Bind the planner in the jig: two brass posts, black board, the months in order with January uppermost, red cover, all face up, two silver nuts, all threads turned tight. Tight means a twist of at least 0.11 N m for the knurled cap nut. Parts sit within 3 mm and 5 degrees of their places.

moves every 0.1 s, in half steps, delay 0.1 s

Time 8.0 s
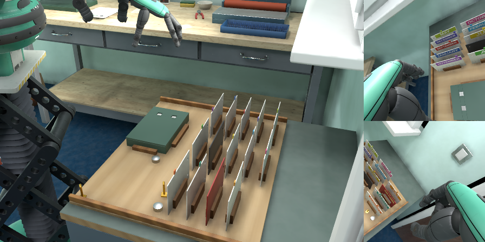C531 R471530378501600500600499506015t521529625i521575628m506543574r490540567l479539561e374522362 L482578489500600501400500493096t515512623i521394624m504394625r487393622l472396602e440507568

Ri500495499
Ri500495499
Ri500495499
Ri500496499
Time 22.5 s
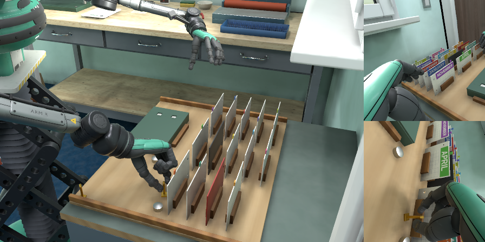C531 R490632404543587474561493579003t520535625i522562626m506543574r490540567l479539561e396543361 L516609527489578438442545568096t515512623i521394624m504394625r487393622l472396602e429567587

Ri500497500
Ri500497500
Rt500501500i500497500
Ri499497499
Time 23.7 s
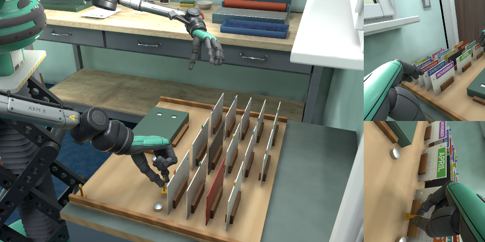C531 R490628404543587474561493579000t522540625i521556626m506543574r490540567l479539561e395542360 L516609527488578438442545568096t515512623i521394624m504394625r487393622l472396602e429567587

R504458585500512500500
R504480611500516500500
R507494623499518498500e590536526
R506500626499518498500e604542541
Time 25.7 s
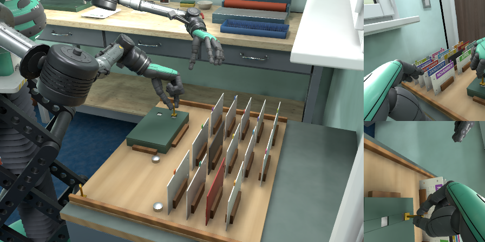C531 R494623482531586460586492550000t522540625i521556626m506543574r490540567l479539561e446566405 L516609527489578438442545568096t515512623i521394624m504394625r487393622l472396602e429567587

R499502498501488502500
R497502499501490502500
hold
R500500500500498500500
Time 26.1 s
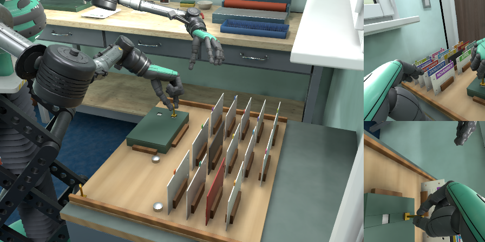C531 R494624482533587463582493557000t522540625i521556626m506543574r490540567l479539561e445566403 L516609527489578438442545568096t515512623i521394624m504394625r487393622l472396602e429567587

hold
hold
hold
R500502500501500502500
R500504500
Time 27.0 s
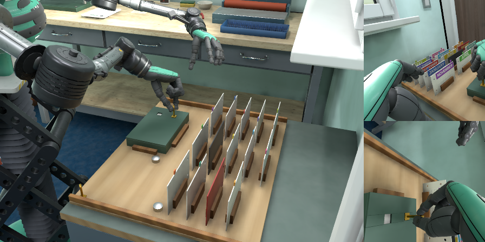C531 R494625482533587464582493557000t522540625i521556626m506543574r490540567l479539561e445566402 L516609527489578438442545568096t515512623i521394624m504394625r487393622l472396602e429567587

hold
Rt502495500i500503500
Rt505497499
Rt506497499i499503500
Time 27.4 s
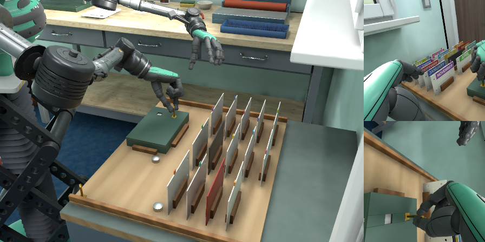C531 R494625482533587464582493557000t522539625i521557626m506543574r490540567l479539561e445566402 L516609527489578438442545568096t515512623i521394624m504394625r487393622l472396602e429567587

Rt501495500i500503500
Rt496493500i500503500
Rt495494501
Ri500503500
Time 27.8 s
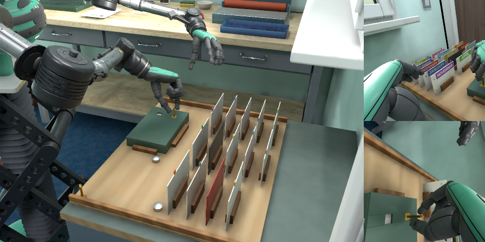C531 R494625482533587464582493557004t525533624i521561626m506543574r490540567l479539561e445566402 L516609527489578438442545568096t515512623i521394624m504394625r487393622l472396602e429567587

Rt498498500i500503500
hold
Ri500503500
hold
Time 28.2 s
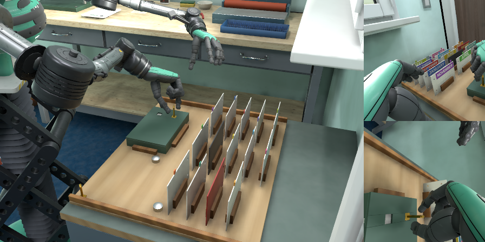C531 R494625482533587464582493557010t521529624i521565626m506543574r490540567l479539561e445566402 L516609527489578438442545568096t515512623i521394624m504394625r487393622l472396602e429567587

hold
R500482500i501499499
R498466497
R489458483503498501500i500499499
R478462462505494504500
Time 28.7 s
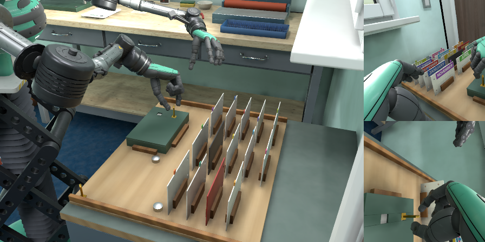C531 R494621482533587464582493557010t521529624i521565625m506543574r490540567l479539561e445565402 L516609527489578438442545568096t515512623i521394624m504394625r487393622l472396602e429567587

R463470434508492509500e460466414
R449476412512490511500e435458392
R443486401513488513500e409456385
R440494398513486513500e388452393
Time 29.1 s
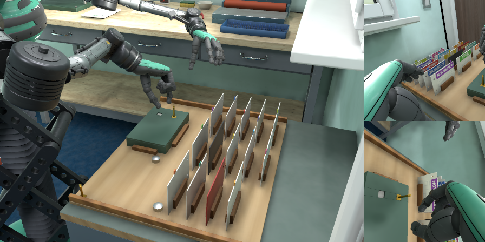C531 R486615469531591471578493562010t521529624i521565625m506543574r490540567l479539561e436558385 L516609527488578438442545568096t515512623i521394624m504394625r487393622l472396602e429567587

R440500398514486515500
R440506398514488515500
R442508400512488516500
R442508400512488516500
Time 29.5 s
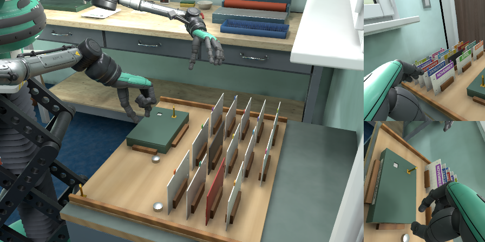C531 R473615448524596483572494569010t521529624i521565625m506543574r490540567l479539561e409547364 L516609527489578438442545568096t515512623i521394624m504394625r487393622l472396602e429567587

R445508405513488513500
R448508410512488511500
R454506416512490511500
R459508424509490511500e437458509
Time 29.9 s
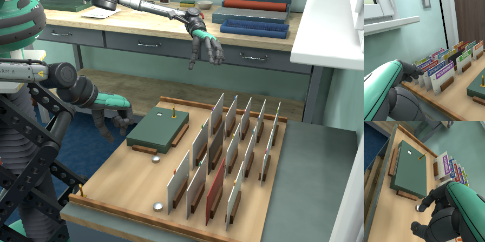C531 R460616428516599494566494575010t521529624i521565625m506543574r490540567l479539561e382534359 L516609527489578438442546568096t515512623i521394624m504394625r487393622l472396602e429567587

R464510431508492509500e443480510
R461516427509490511500
R455526422509490511500
R461526435510490508500
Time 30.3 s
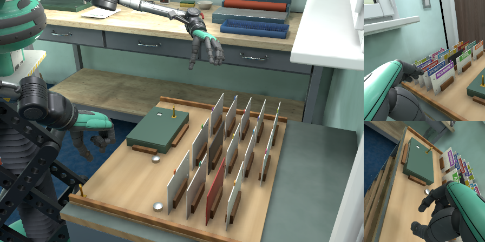C531 R451619412509600501562493578010t521529624i521565625m506543574r490540567l479539561e368528362 L516609527488578438442545568096t515512623i521394624m504394625r487393622l472396602e429567587

R474524455509492506500
R485516476
R494508490
hold
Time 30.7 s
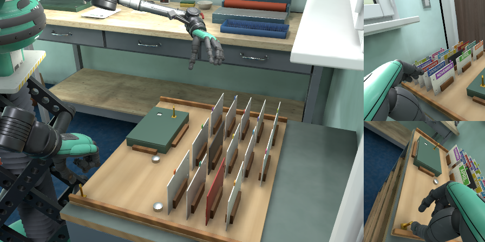C531 R444624401504600508558491581010t521529624i521565625m506543574r490540567l479539561e363531363 L516609527489578438442545568096t515512623i521394624m504394625r487393622l472396602e429567587

hold
hold
R500514500
R502528499499498498500
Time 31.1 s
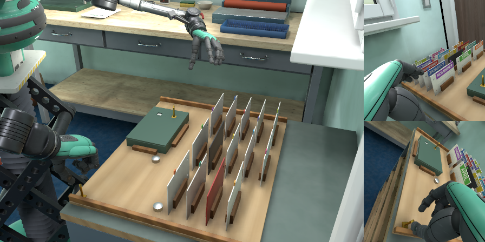C531 R444625401504600507558492581010t521529624i521565625m506543574r490540567l479539561e363531363 L516609527489578438442545568096t515512623i521394624m504394625r487393622l472396602e429567587

R502532499
R502528499
R500522500
R498516501
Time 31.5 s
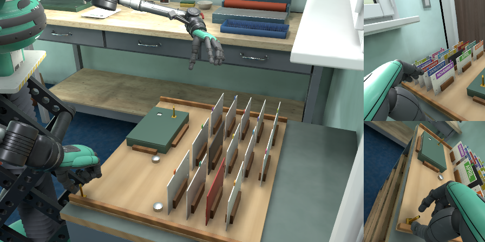C531 R444631401505600507557492582010t521529624i521565625m506543574r490540567l479539561e366533362 L516609527489578438442545568096t515512623i521394624m504394625r487393622l472396602e429567587

R500508500
hold
R500500500
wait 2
Rt499504501i501497500
hold
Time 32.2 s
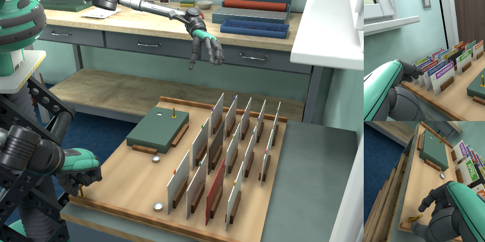C531 R444633401505600507557492582010t521529624i521565625m506543574r490540567l479539561e368534361 L516609527489578438442545568096t515512623i521394624m504394625r487393622l472396602e429567587

Rt499505500
Rt500508499i500497500
Rt501507499
Ri500497500
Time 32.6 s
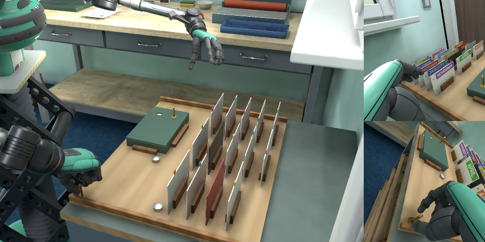C531 R444633401505600507557492582002t520535625i522562625m506543574r490540567l479539561e368534361 L516609527489578438442545568096t515512623i521394624m504394625r487393622l472396602e429567587

Ri499497500
Rt500501500
Ri500497500
Ri500497500
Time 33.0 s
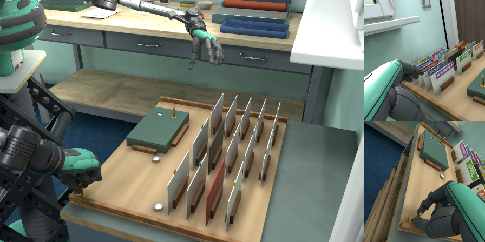C531 R444633401505600507557492582000t521539624i521558625m506543574r490540567l479539561e368534361 L516609527489578438442545568096t515512623i521394624m504394625r487393622l472396602e429567587

Rt500502499
Rt501503499i500497500
R500496500t501504499
R500474500t501505499
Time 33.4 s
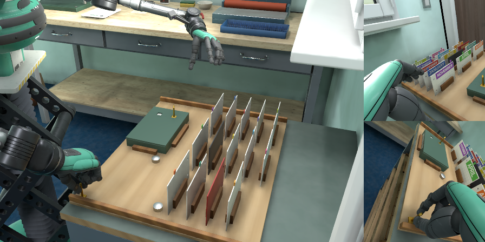C531 R444633401505600507557492582000t521540624i521557626m506543574r490540567l479539561e368534361 L516609527489578438442545568096t515512623i521394624m504394625r487393622l472396602e429567587

R502450506i499495499
R513442532500502500500t501505498i499494498
R529450565500504500500
R543472591501506502500
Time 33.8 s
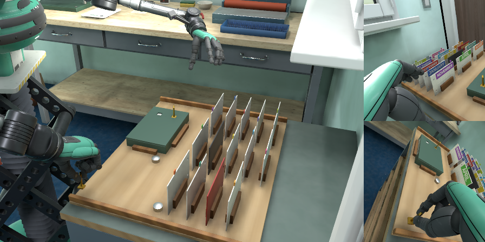C531 R446624404505600507558492581000t522540624i521556626m506543574r490540567l479539561e365531362 L516609527489578438442545568096t515512623i521394624m504394625r487393622l472396602e429567587

R551490607503506501500
R553498613504506500500
R551500615504508500500
R551500615503508498500
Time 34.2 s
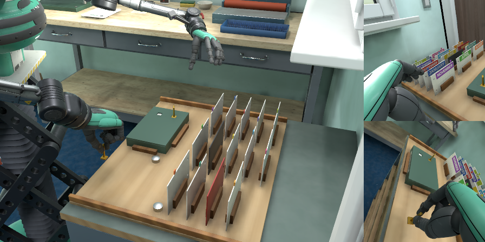C531 R456621425505600508561491579000t522540624i521556626m506543574r490540567l479539561e381533360 L516609527489578438442545568096t515512623i521394624m504394625r487393622l472396602e429567587

R551498615503508498500
R553498613502508499500
R554500612502508499500e610556539
R554500612502508499500e609552552
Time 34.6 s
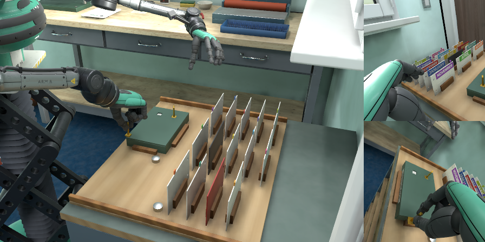C531 R467621451505599510565489575000t522540624i521556626m506543574r490540567l479539561e403547362 L516609527489578438442545568096t515512623i521394624m504394625r487393622l472396602e429567587

R553500611502508499500
R551500607502508499500
R546504596502508499500
R532516565
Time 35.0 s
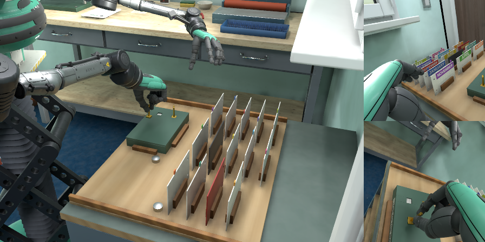C531 R479620475506599512569487572000t522540624i521556626m506543574r490540567l479539561e425558375 L516609527489578438442545568096t515512623i521394624m504394625r487393622l472396602e429567587

R516526533
R506522510
hold
hold
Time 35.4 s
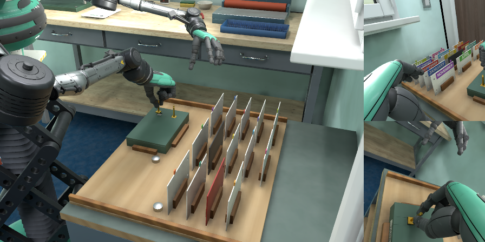C531 R484624485506599512570487570000t522540624i521556626m506543574r490540567l479539561e432564384 L516609527489578438442545568096t515512623i521394624m504394625r487393622l472396602e429567587

hold
hold
R500502500501498497500
R500502500500494493500
R500502500500492493500
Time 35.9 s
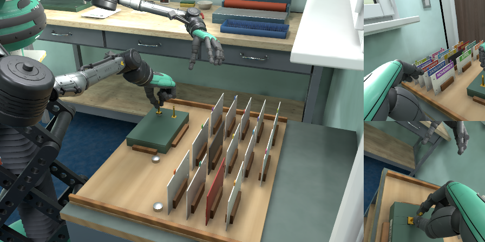C531 R484625485507599513570486570000t522540624i521556626m506543574r490540567l479539561e432564384 L516609527489578438442545568096t515512623i521394624m504394625r487393622l472396602e429567587

R500500500501492494500
hold
hold
hold
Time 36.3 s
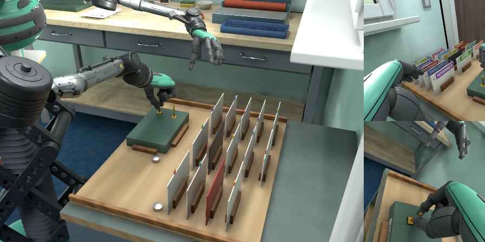C531 R484625485511599513565483574000t522540624i521556626m506543574r490540567l479539561e431564383 L516609527489578438442545568096t515512623i521394624m504394625r487393622l472396602e429567587

R500500500500498500500
hold
R499504498
R499506498
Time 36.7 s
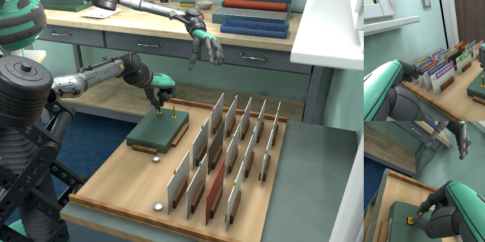C531 R484625485511599514565483574000t522540624i521556626m506543574r490540567l479539561e432564383 L516609527489578438442545568096t515512623i521394624m504394625r487393622l472396602e429567587

R500506500
R500504500
hold
hold
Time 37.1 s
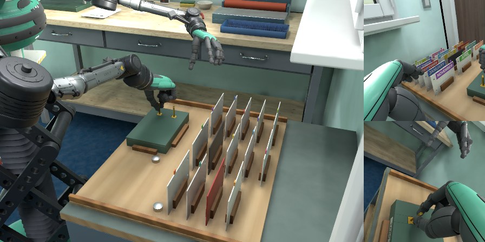C531 R484626485510599514565483574000t522540624i521556626m506543574r490540567l479539561e431565383 L516609527489578438442545568096t515512623i521394624m504394625r487393622l472396602e429567587

hold
R500500500t503495499i499503500
Rt506497499
Rt506497499
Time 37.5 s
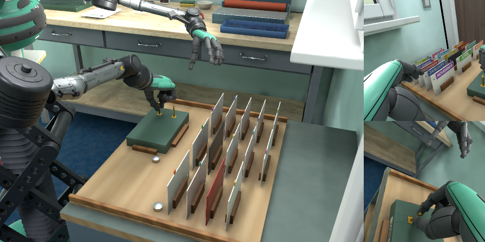C531 R484626485510599514565483574000t524538623i520557626m506543574r490540567l479539561e431565383 L516609527489578438442545568096t515512623i521394624m504394625r487393622l472396602e429567587

Rt500492501i500503500
Rt495492501
Rt494494501i501503500
Ri501503500
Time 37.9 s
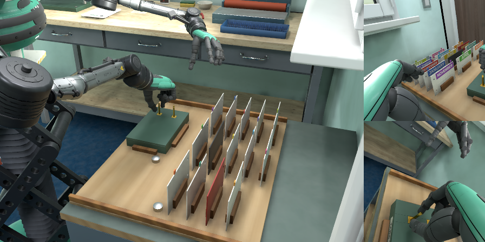C531 R484626485510599514565483574006t524531624i520560626m506543574r490540567l479539561e431565383 L516609527489578438442545568096t515512623i521394624m504394625r487393622l472396602e429567587

hold
Ri500503500
hold
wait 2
R500482500
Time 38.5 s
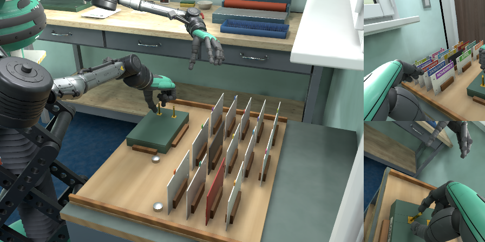C531 R484626485510599514565483574010t522529624i521565626m506543574r490540567l479539561e431565383 L516609527489578438442545568096t515512623i521394624m504394625r487393622l472396602e429567587

R501464497
R508458486503508501500
R517460470506518501500
R531466448508532502500
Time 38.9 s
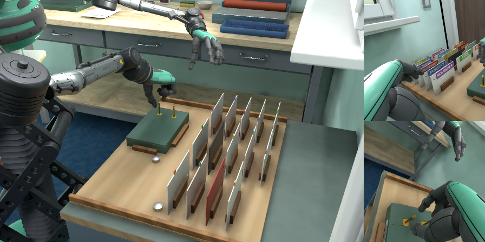C531 R485620484511598514566482573010t522529624i521565626m506543574r490540567l479539561e431562381 L516609527489578438442545568096t515512623i521394624m504394625r487393622l472396602e429567587

R541472429511542503500e466482465
R546482419514546503500e464482466
R546486419514546503500
R546492419514546503500
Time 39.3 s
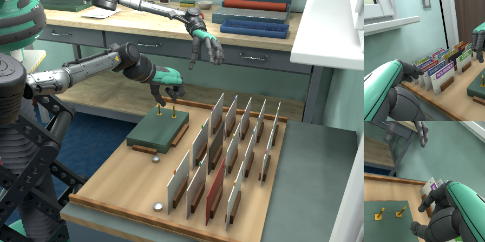C531 R493614470514597519584479549010t522529624i521565626m506543574r490540567l479539561e424559375 L516609527489578438442546568096t515512623i521394624m504394625r487393622l472396602e429567587

R548492418514548503500
R548492418514548503500
R546492419513548501500
R546494419513548501500
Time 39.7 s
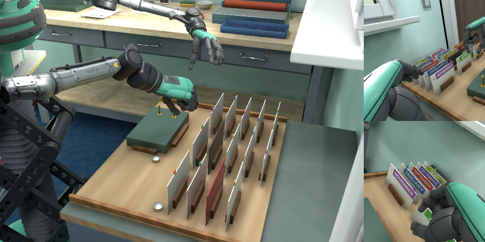C531 R503612452519595524596478514010t522529624i521565626m506543574r490540567l479539561e418557370 L516609527489578438442545568096t515512623i521394624m504394625r487393622l472396602e429567587

R546494419512546504500
R545500425512544504500
R542506431511542503500
R531512448508532502500e504500502
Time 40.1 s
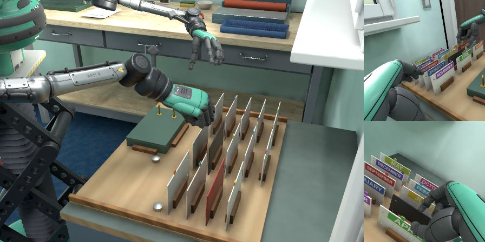C531 R513611434525593526596480478010t522529624i521565626m506543574r490540567l479539561e415557369 L516609527489578438442545568096t515512623i521394624m504394625r487393622l472396602e429567587

R520512464504522500500
R510506482502512499500
R503504493
hold
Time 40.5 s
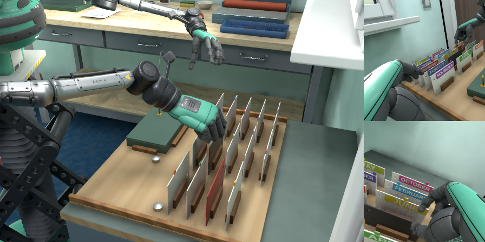C531 R518614426529592526590483460010t522529624i521565626m506543574r490540567l479539561e416558370 L516609527489578438442545568096t515512623i521394624m504394625r487393622l472396602e429567587

R500500500500500500500
R498500501
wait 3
Rt499499501i500502500m500500501
Rt498490502i501512502m499501511
Rt496476502i502523502m499510532
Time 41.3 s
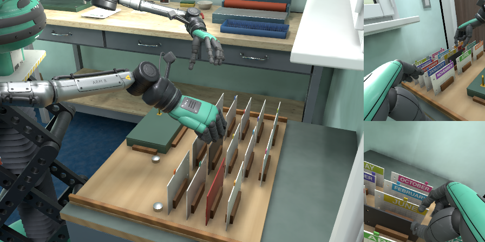C531 R518614426529592526590482460010t521529625i521565626m506543574r490540567l479539561e416558370 L516609527489578438442545568096t515512623i521394624m504394625r487393622l472396602e429567587

Rt495466499i502533499m499539546
Rt496470497i502525497m501559536l500500499
Ri501516496m501543516
Rt499492498m501525501
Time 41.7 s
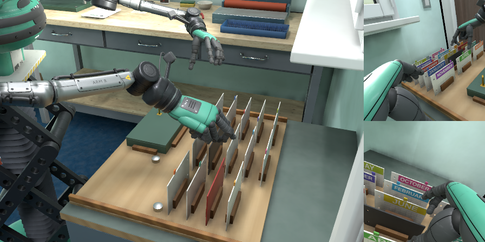C531 R518614426529592526590482460079t516495625i523600626m505580624r490540567l479539560e416558370 L516609527489578438442545568096t515512623i521394624m504394625r487393622l472396602e429567587

Rm501511499
Rm500507500
Rt501500500i498503499m498494501
Rt502511503i499495502m497493501
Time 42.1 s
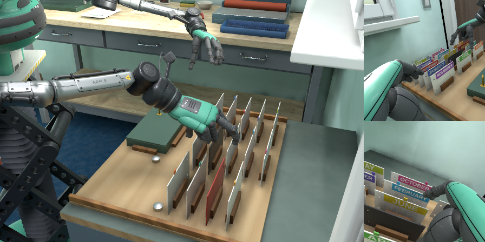C531 R518614426529592526590482460096t515488623i523601626m506606625r490540566l479539560e416558370 L516609527489578438442545568096t515512623i521394624m504394625r487393622l472396602e429567587

Rt502515504i500494502m497493501
Rt502515503i500494502m498494501
Rt501510501i500493501m499494500
Rt501506500i500493501m500494500
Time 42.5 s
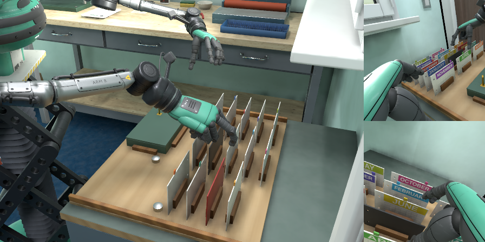C531 R518614426529592526590482460080t517501627i522596627m503597627r490540566l479539560e416558370 L516609527489578438442545568096t515512623i521394624m504394625r487393622l472396602e429567587

Rt501508500i500493501m500495500
Rt501509500i499493501m500496501
Rt501508500i499493501m500496501
Rt501506499m500496500
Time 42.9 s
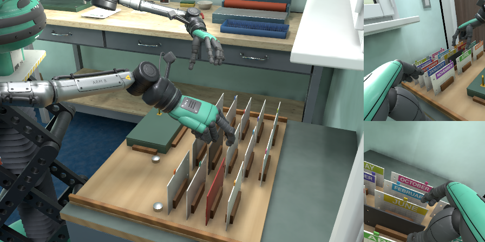C531 R518614426529592526590482460061t519512627i522586629m503590627r490540566l479539560e416558370 L516609527489578438442545568096t515512623i521394624m504394625r487393622l472396602e429567587

Rt501505499i500499500m500495500
Rt500505499i500502499m500495500
Rt500505500i500502500
R500502500t495507498i502515496m504495498
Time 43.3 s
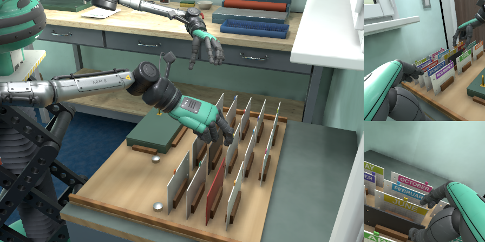C531 R518614426529592526590482460049t520519626i521583629m503584627r490540566l479539560e416558370 L516609527489578438442545568096t515512623i521394624m504394625r487393622l472396602e429567587

R499506498t495507499i502508497m504491498
R499508498t497506499i502503497m502486499
R499504498i501493499m500487500
Rt500503500i500490500m500488500
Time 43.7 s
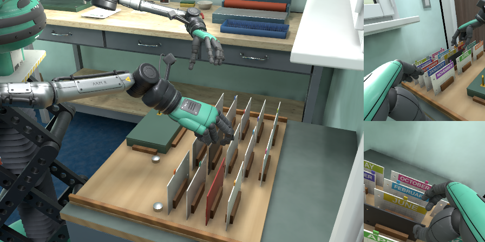C531 R518615425529592526590482460040t515527625i523592626m506574626r490540566l479539560e416558370 L516609527489578438442545568096t515512623i521394624m504394625r487393622l472396602e429567587

Rt500503500i500489500m500494500
Rt500503500i500489500m500496500
Ri500489500
Ri500487500
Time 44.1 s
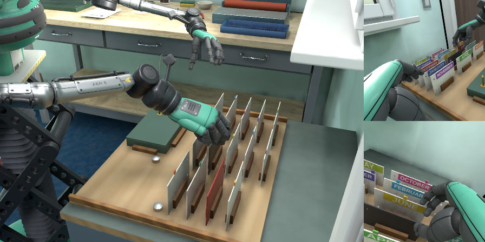C531 R518615425529592526590482460025t515531625i524578626m506563626r490540566l479539560e416558370 L516609527489578438442545568096t515512623i521394624m504394625r487393622l472396602e429567587

Ri500487500
Rt500504499i500499499m500498499r500500499
Rt500501500i500497500m500500499
Ri500496500
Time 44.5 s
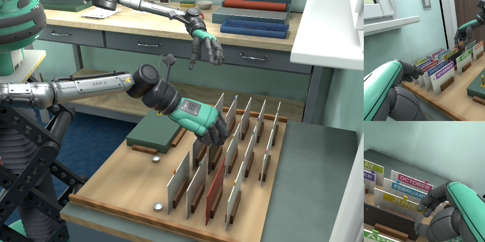C531 R518615425529592526590482460016t515532624i524565626m506561626r490540566l479539560e416558370 L516609527489578438442545568096t515512623i521394624m504394625r487393622l472396602e429567587

Ri500495500m500501500
hold
hold
R499516498501500502500
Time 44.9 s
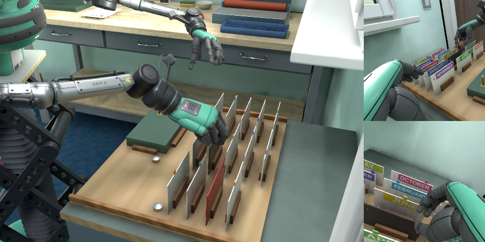C531 R518615425529592526590482460014t515533625i524562625m506562625r490540566l479539560e416558370 L516609527489578438442545568096t515512623i521394624m504394625r487393622l472396602e429567587

R499530498499500503500
R500534500
R500528500
R498516501
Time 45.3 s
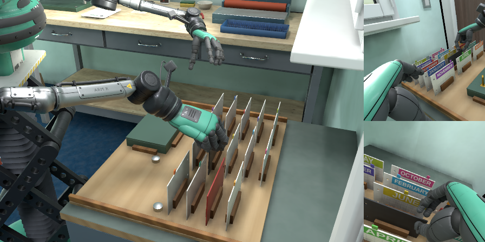C531 R518620425528593525590483460014t515533625i524562625m506562625r490540566l479539560e416560371 L516609527489578438442545568096t515512623i521394624m504394625r487393622l472396602e429567587

R499504498500500500500
hold
hold
Rt500503500i500497500m500498500
